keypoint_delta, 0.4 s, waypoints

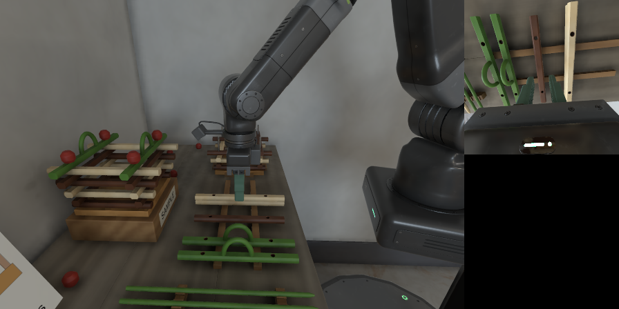R 14 301 469, 0 100 1, 6 -1 100, 27. Base. Camera 397, -1 40 92, 100 1 0

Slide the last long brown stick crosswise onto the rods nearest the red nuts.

R499572496501499499500499499 B500500500
